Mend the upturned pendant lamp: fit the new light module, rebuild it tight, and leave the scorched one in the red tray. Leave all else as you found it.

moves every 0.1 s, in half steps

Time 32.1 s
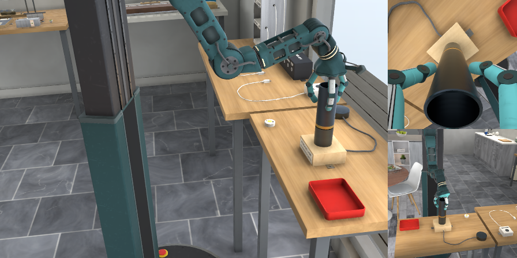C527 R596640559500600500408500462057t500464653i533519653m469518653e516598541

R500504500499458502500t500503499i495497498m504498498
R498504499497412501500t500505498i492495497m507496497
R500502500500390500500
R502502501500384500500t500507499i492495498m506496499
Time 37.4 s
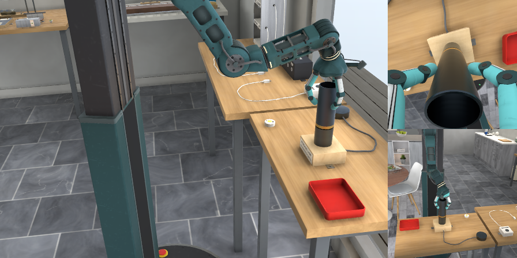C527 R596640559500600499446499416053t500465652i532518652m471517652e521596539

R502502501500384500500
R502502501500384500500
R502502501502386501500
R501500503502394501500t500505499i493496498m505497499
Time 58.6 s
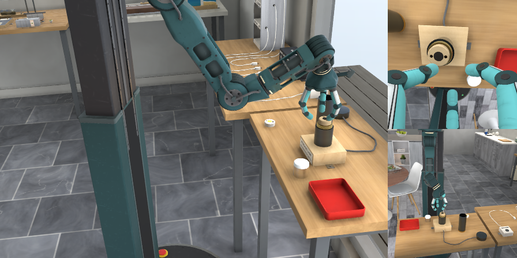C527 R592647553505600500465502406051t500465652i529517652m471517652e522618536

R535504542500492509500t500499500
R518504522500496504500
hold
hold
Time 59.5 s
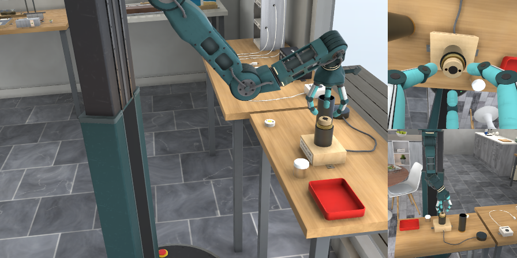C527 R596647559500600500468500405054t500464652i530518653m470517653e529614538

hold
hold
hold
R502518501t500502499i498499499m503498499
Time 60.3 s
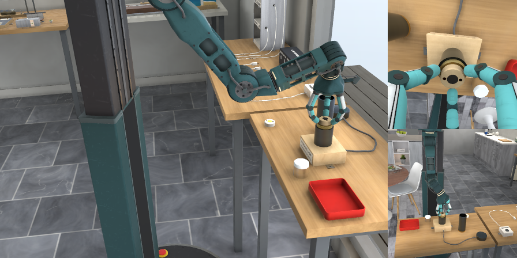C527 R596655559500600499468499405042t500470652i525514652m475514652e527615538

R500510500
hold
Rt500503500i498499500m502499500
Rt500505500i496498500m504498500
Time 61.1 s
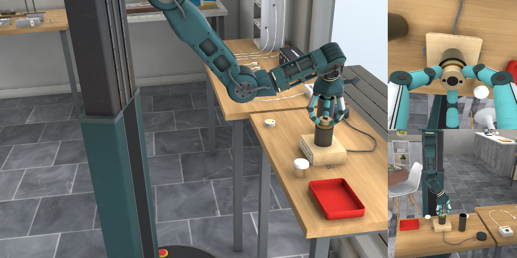C527 R596656559500600500468500405036t500474652i523513652m478513652e527615538

Rt500514494i482489491m518489491
hold
Ri483490492
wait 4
R500500500
hold
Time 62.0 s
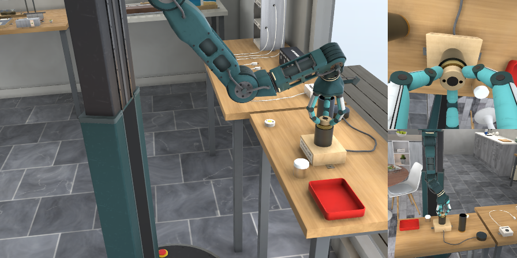C527 R596656559500600500468499405034t500475651i522513651m478513651e527615538

hold
hold
R500478500502500496500
R498456495503502490500
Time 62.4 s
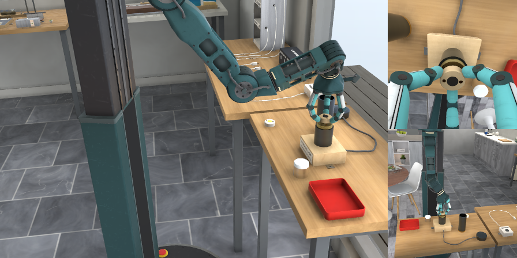C527 R597652559502600500468501405034t500475651i522513651m478513651e527615538

R495452473503506481500
R490466448504512473500
R488482429506516470500
R488494420504518469500
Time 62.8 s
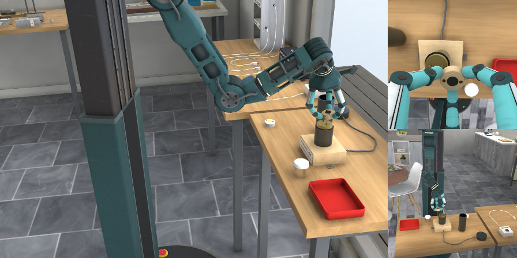C527 R595646547521598502461511409034t500475651i522513651m478513651e518620534

R489502414502520472500
R490508412501522476500
R489510403500524487500
R489512395500526496500
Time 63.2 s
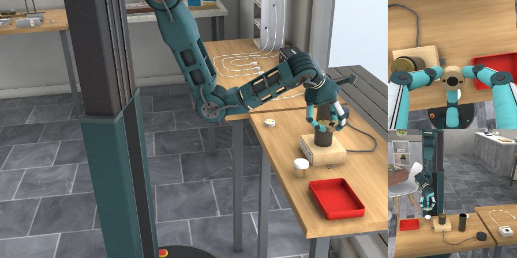C527 R593646528535594498448518416034t500475651i522513651m478513651e506625529

R490514388498528499500
R489520390499528502500
R489522395500528504500
R489526403500524509500
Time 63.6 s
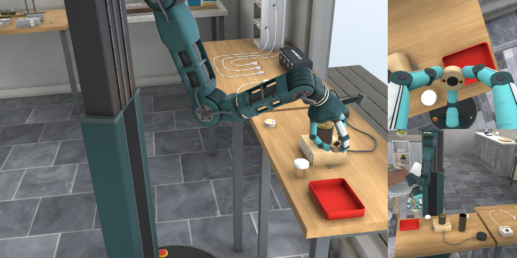C527 R590650505532594492432517428034t500475651i522513651m478513651e504625524

R494546426504518520500
R500570446508514529500
R502586468510508534500
R503590481510504534500
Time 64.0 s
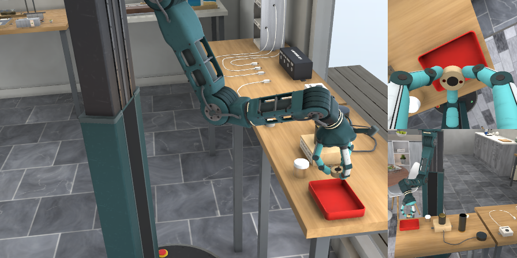C527 R589665495511599496424506435034t500475651i522513651m478513651e511622517

R502578492507502526500
R501558498505500518500
R499532502503500508500
R499512502501500503500
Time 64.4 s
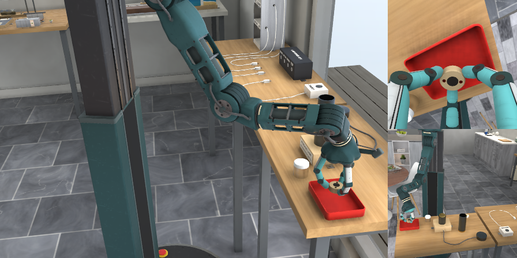C527 R589675494500600500423500436034t500475651i522513651m478513651e517618514

hold
hold
R504516500
R506532501
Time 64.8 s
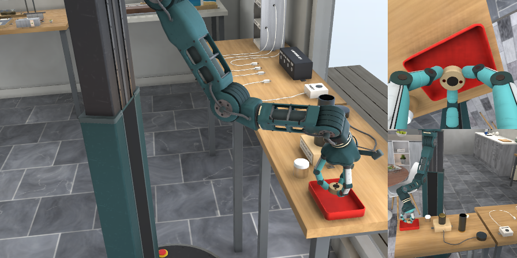C527 R589677494500600500424500435034t500475651i522513651m478513651e517618514

R506540501
R504540502
R502534501
R500524500
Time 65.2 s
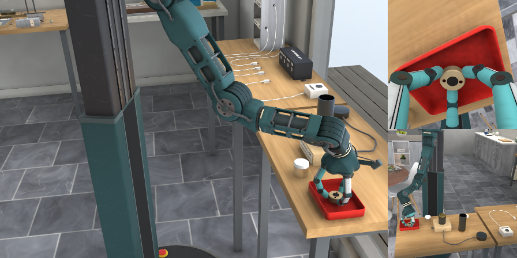C527 R589684495500600500424500435034t500475651i522513651m478513651e518617514

R501512498
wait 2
R500502500
Rt500510496i487492494m513493494
Rt500503499i495497498m505497498
Rt500499500i501500500m499500500
Rt500499500i501501500
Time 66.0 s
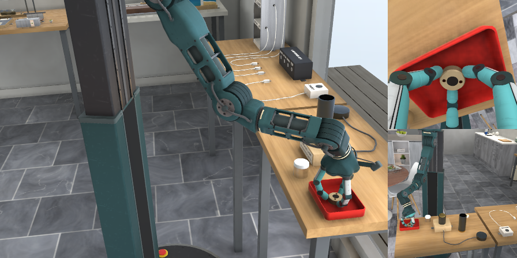C527 R589685494500600500424500435037t500473652i524514652m477513652e518617514

Rt500498500i501501500m499501500
R500498500t500498500i502501500m498501500
R500490500t500496500i503502500m497502500
R500468500t500497500m497502500
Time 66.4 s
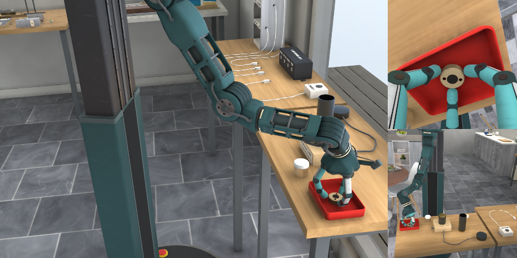C527 R589683495500600500424500436043t500470652i526515652m475515652e518617514

R499446502499498497500m497502500
R496426513496496485500t500496500i504502500m496503500
R489422532493494474500
R483442558491488469500i503502501m497502501
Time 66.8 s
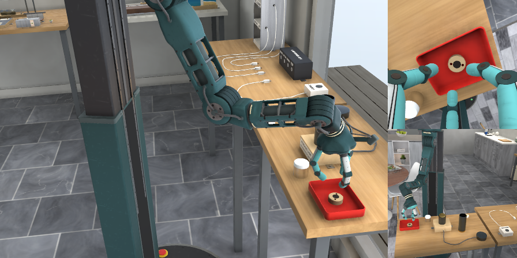C527 R589668499513599496426507433052t500466652i530517652m470517652e512622518

R476470580491482469500
R474490594493478474500t500499500
R474496599496476480500
R474498603499474488500
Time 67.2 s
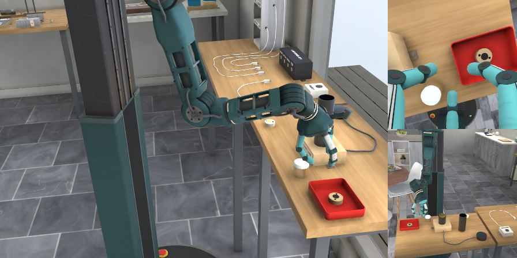C527 R584664518531595495440515421055t500465652i531518653m469518653e496628528

R474500608500470496500
R474500608500468500500
R474500608502468501500
R473500609502468501500
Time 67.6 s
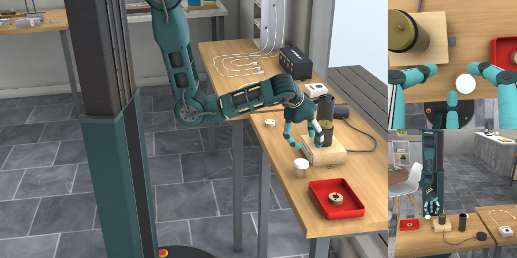C527 R579664541532595502459515410055t500464652i531518653m469518653e490629533

R473500609502468501500
R473502609502468501500
R474504608502468501500
R474504608500466500500
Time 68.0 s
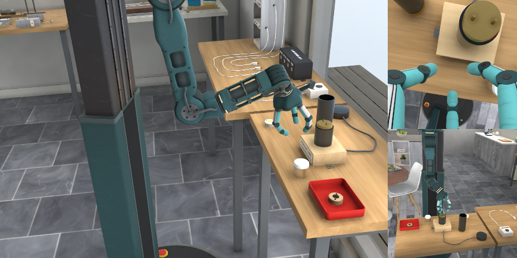C527 R573664565530595509481515403055t500464652i531518653m469518653e489630536

R474504608500466500500
R473506609502468501500
R473506609502470501500
R477506607501470503500
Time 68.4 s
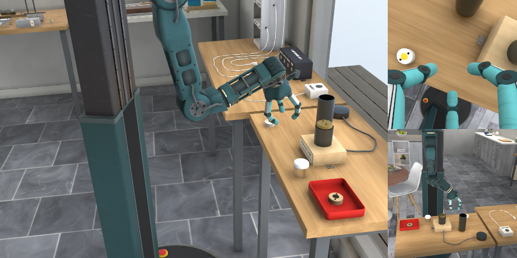C527 R568664588527595515504514401055t500464652i531518653m469518653e492629539

R477506602500472504500
R478508599492474512500
R481512593485478522500
R486528582481480524500
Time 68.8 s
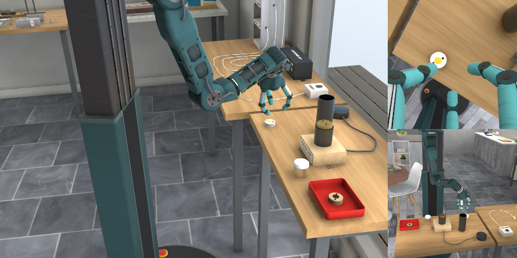C527 R563666608514598511520508402055t500464652i531518653m469518653e502626549

R487546567480484523500
R490552542481490520500
R497548519488496514500
R501530503494500508500
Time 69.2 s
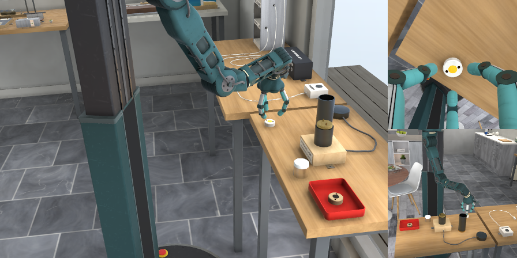C527 R561676616501600500526500403055t500464652i531518653m469518653e512620559

R500512500
hold
hold
R499522497t500502501i498499500m502499500
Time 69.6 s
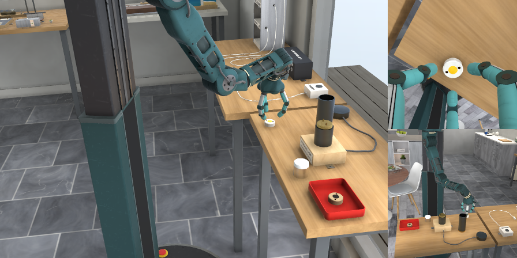C527 R561677616500600500526500403055t500465652i531518653m469518653e512619560

R500540496t500502500i496498499m504498499
R502546496t500507499i489494497m511494497
R502540501t500503500i497498500m503498500
R500526500t500505499i494497499m506497499
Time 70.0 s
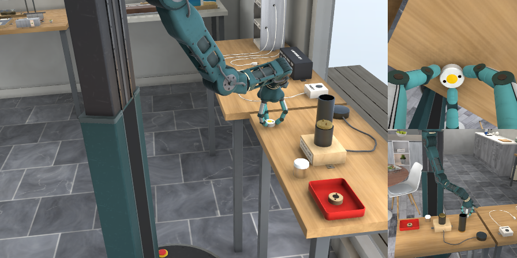C527 R561685615500600500526500403041t500470652i524514652m476514652e513619560

Rt500500501i503502501m497502501
hold
Rt500501501i499500501m501500501
Rt500501500i499500500m501500500
Rt500505498i494496498m506496498
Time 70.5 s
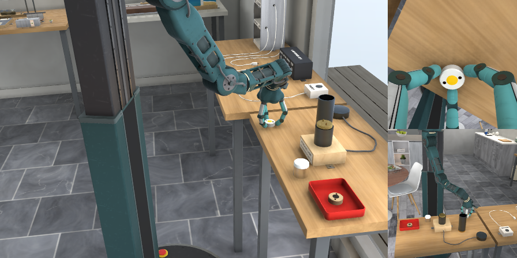C527 R561686615500600500526500403041t500471653i525514652m475514652e513619560

Rt500503500i499499500m501499500
Rt500503499i497498499m503498499
Rt500508497i490494496m510494496
Rt500513494i483490492m517490492
Rt500514495i482490492m517490492
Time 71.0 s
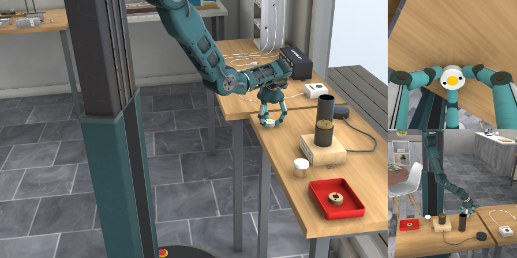C527 R561686615500600500526500403034t500474651i522513651m478512651e513619560

Rt500513495
hold
hold
R500474500504502497500
R501446498508504493500
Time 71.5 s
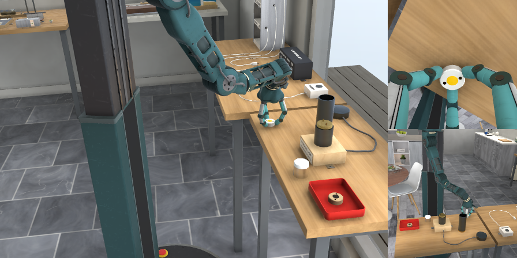C527 R561684615501600501525500403034t500474652i522512651m479512651e512620559

R501426494513510486500
R503416488520516481500
R509418478523520480500
R518426464523522480500
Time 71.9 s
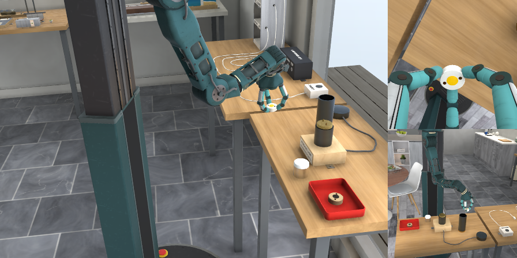C527 R563667613514598513516511402034t500474652i522512651m479512651e504625552

R527432455519526485500
R535434448513530491500
R542436438508534497500
R545442431504538502500
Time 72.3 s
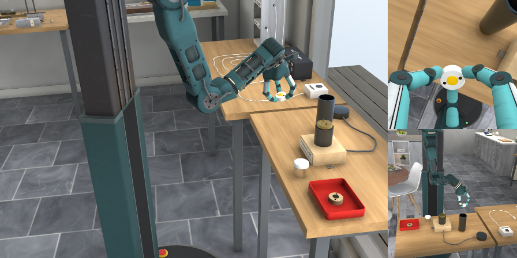C527 R568653604524595519499520402034t500474652i522512651m479512651e500627546

R548452425504538502500
R549466424503538504500
R549488424502536505500
R549502428498536508500
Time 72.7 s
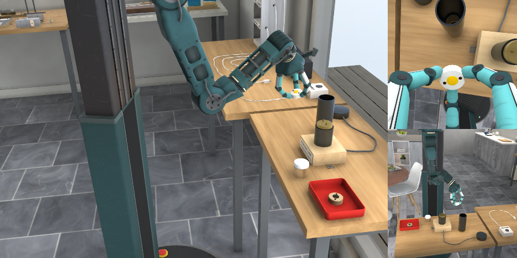C527 R579644586527595515469523408034t500474652i522512651m479512651e503626543

R546512433496534513500
R543512439492530521500
R542514441492528525500
R542514441492528525500
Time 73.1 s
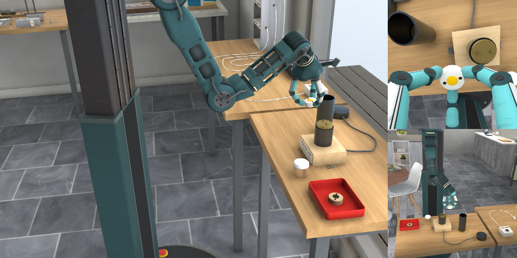C527 R588646572515599506446513417034t500474652i522512651m479512651e512623542

R541516440493528523500
R540516442494528522500
R530524457495520515500
R518530473497510505500
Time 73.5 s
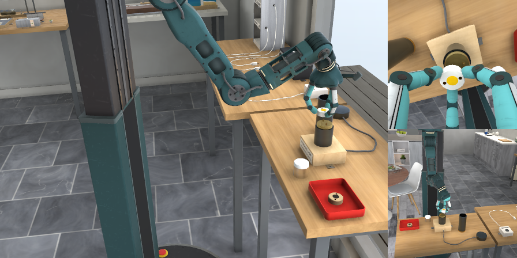C527 R595650560500600501431500428034t500474652i522512651m479512651e522618540

R508524488
R502512496500502500500
hold
hold
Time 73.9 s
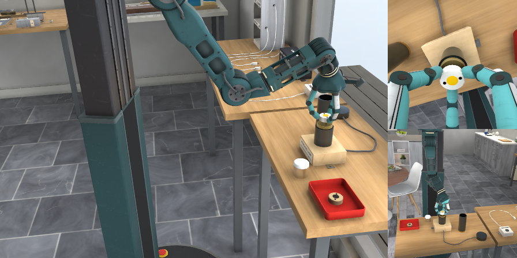C527 R596653559500600500429500429034t500474652i522512651m479512651e522618540

hold
R498504499
R498506499
R498508499
R500512500
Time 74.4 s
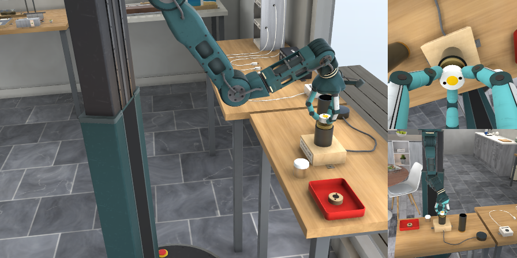C527 R596654559500600500429500429034t500474652i522512651m479512651e522618540

R500514500
R500512500
R500510500
hold
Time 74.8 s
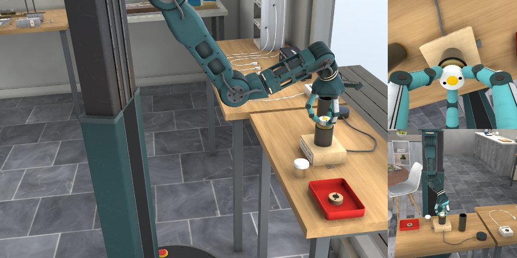C527 R596656559500600500429500429034t500474652i522512651m479512651e521619539

hold
R500504500t500510496i487492494m512493494
Rt500503499i496497499m504498499
Rt500499500i501500500m499500500
Rt500499500
R500500500t500498500i501501500m499501500
R500490500t500498500i502501500m498501500
R497470496501498498500t500496500i503502500m496502500
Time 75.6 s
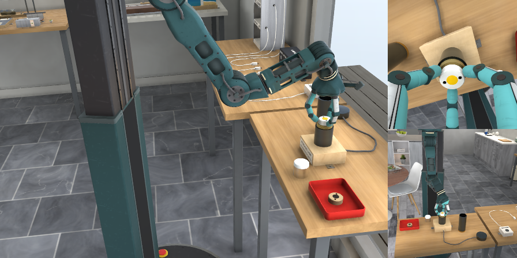C527 R596655559500600500429500429039t500471652i524514652m477514652e521619539

R491454487501496494500t500498500i502501500m498501500
R468458460501492489500t500493500i507504500m493504500
R444476432501490485500t500492501i509505501m491505501
R430494416501492480500
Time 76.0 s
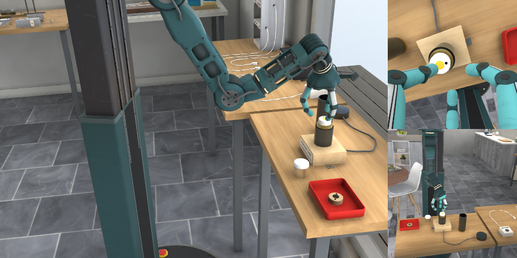C527 R590647551507600501433506426053t500464652i530517652m470517652e515622536

R427504413499492479500t500496500
R430524416496492480500
R438544427495492482500
R456572449493488483500t500499500
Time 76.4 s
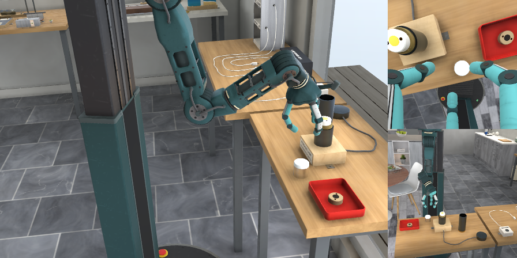C527 R576651534522597500439514422062t500460652i534520653m466520652e495629532

R475588470493484483500
R488582488495488488500
R497560496496492494500
R500534500497496496500
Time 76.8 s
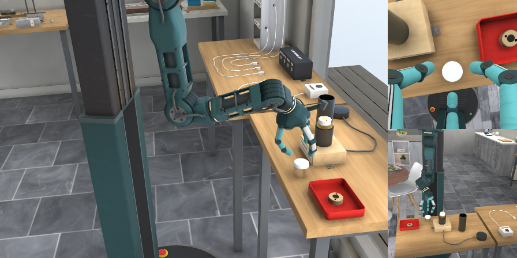C527 R572666530531595499447516416063t500460652i534520653m466520652e483630534

hold
hold
hold
R502522501t500501500i499500500m501500500
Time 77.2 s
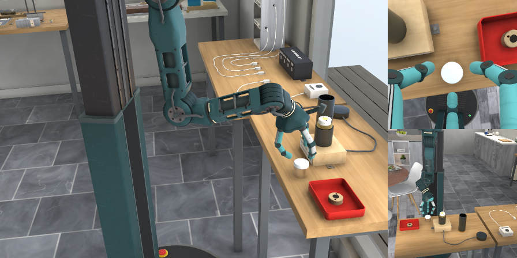C527 R572667530532595498448516416063t500460652i534520653m466520652e483630534

R501544503t500504500i495497499m505497499
R501558503t500502500i498499500m502499500
R501558503500498500500t500505500i496498500m504498500
R500554500t500504499i495497499m504498499
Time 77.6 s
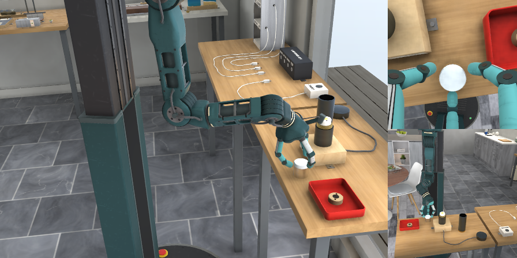C527 R573677531531595499448516416056t500463652i531518652m469518652e482630534

R500544500t500509498i489493497m511494497
R500526500t500501500i499499500m501500500
R500510500t500504500i495497499m505497499
Rt500498501i504502501m496502502
